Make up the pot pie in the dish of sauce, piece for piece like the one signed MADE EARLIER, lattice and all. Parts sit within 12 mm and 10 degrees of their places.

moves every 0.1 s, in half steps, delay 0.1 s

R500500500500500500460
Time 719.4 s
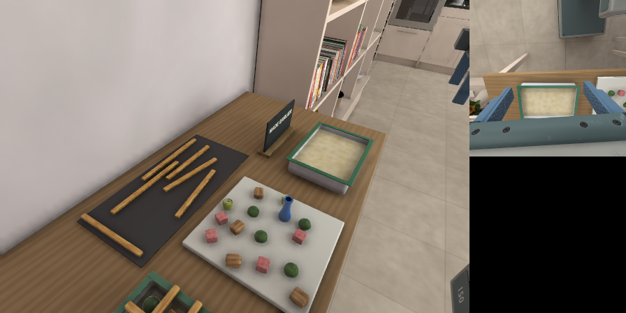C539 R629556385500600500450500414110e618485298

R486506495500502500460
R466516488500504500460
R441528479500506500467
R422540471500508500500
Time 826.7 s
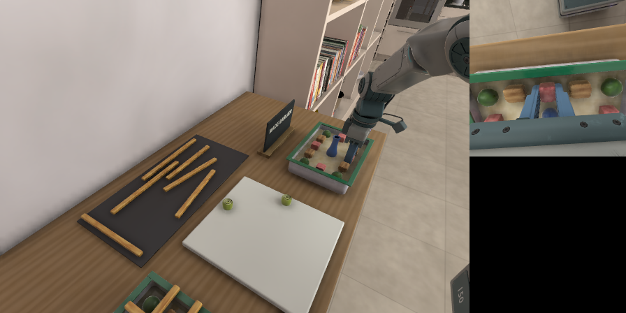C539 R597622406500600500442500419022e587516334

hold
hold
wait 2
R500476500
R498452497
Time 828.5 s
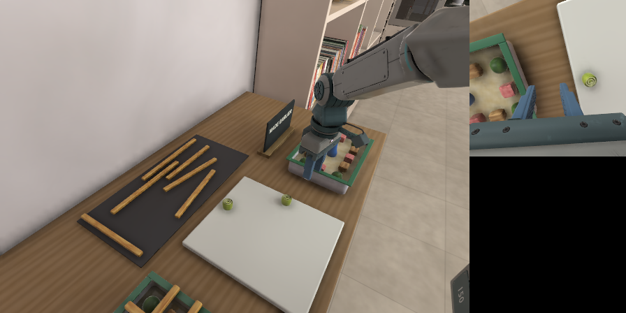C539 R555614375501600500426501432037e572510301

R439526454500508500500
R458530469500506500500
R479520483
R495506496
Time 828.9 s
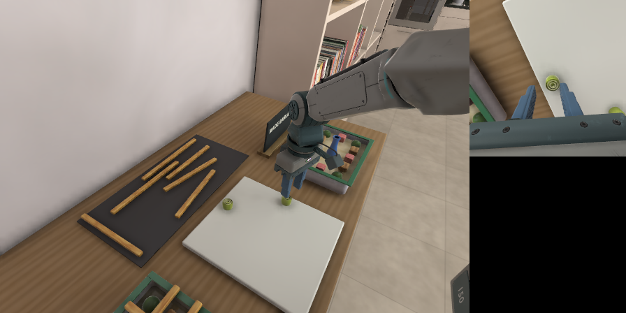C539 R543619366501600500423500437037e568513296

hold
R501500502
R500502500
R500516500
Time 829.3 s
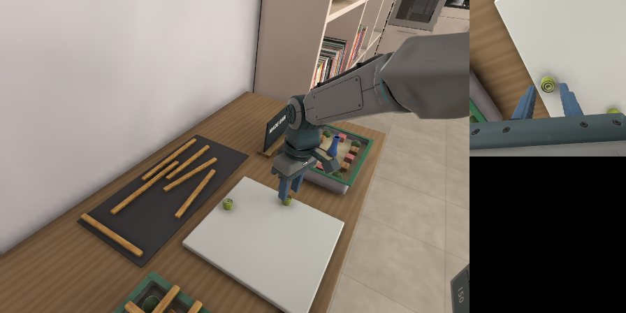C539 R543619366500600500423500437037e568513296

R500532500500500500497
R498534501
R498526501
R500514500
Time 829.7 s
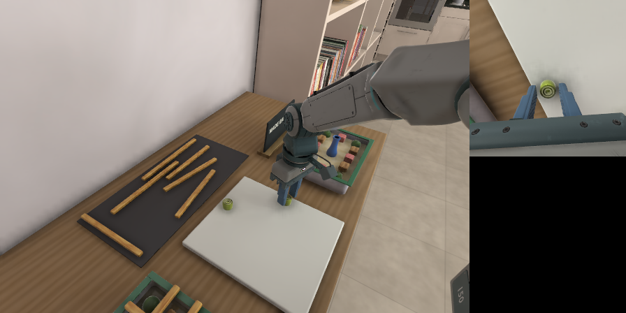C539 R543625366500600500423500437034e566516298

hold
hold
R500500500500500500497
hold
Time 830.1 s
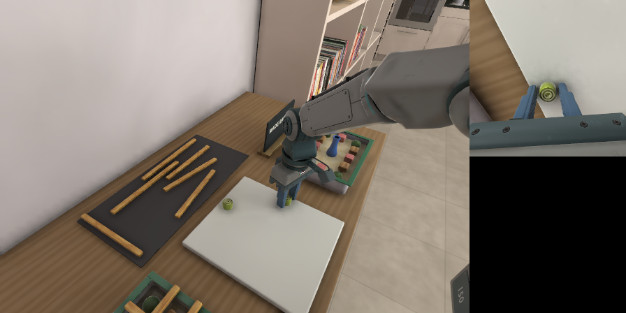C539 R543626366500600500423500437032e565516299

R500500500500500500497
hold
R500498500500500500497
hold
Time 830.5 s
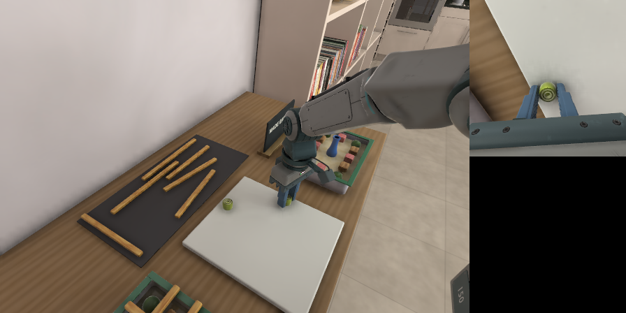C539 R543626366500600500423500437025e565516299

R500500500500500500497
hold
hold
hold
R501474502
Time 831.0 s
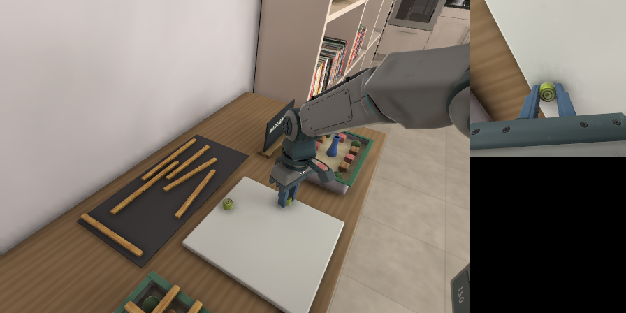C539 R543626366500600500423500437024e565516299

R508450507500502500500
R526440528500512500500
R549446553500522500500e519484518
R565456571500526500500e517494532
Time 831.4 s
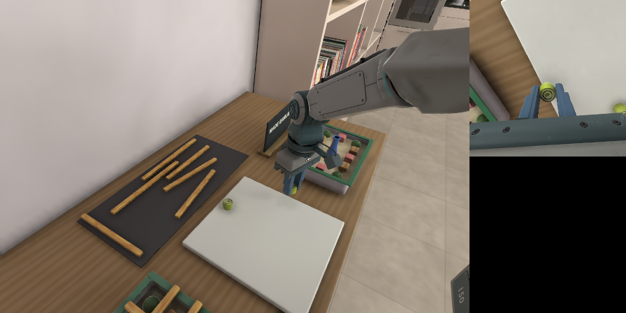C539 R548615372500600500418500443024e570512299

R570462578500530500500e516498543
R573466578500530500500e515502549
R574468580500530500500e515506552
R574470580500530500500e516510553
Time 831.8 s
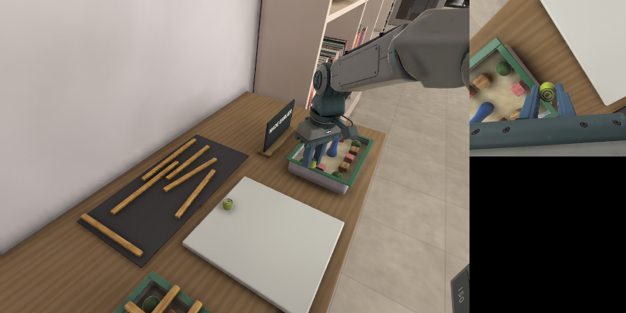C539 R563608388500600500407500462024e573512309

R573474578500530500500e515512556
R565498571500528500500e511520557
R552524558500524500500e506528554
R530544532e496530538
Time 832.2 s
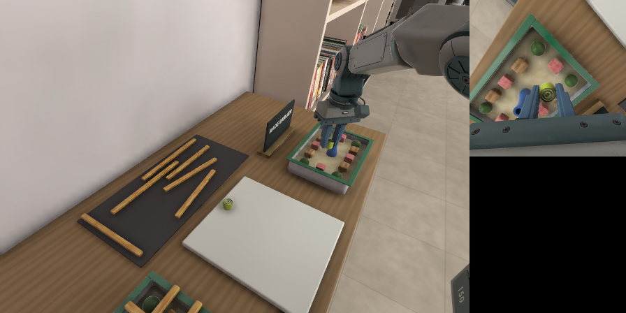C539 R578608404500600499401500483024e576516321

R511550511
R500536500
hold
hold
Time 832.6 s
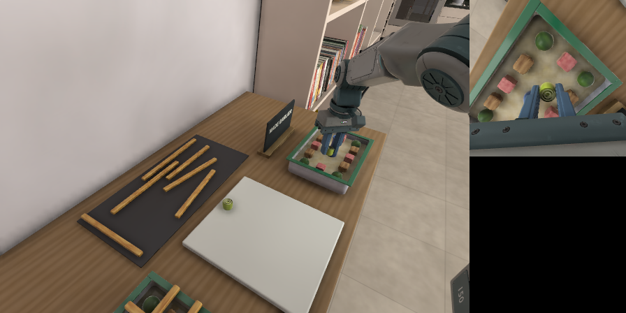C539 R578614404500600500401500483024e574520325

hold
hold
R502520499500502500500
R502538499
R502540499
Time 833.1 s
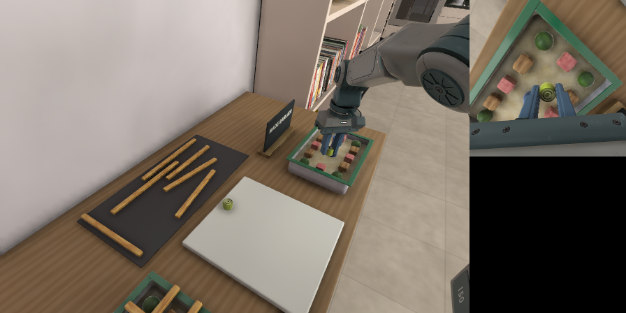C539 R579617404500600500401500484024e574521326

R500528500
R500516497
R500508500501500502507
hold
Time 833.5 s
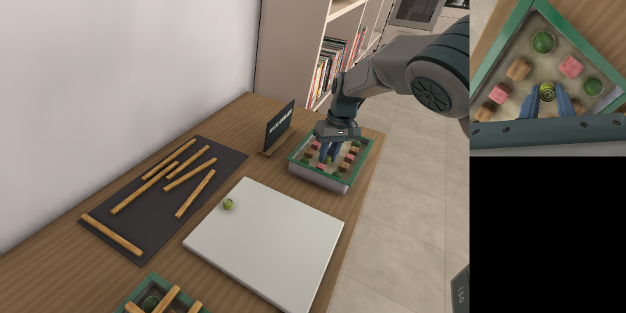C539 R579622404500600500401500484026e573523327

hold
hold
R499474498
R499448498
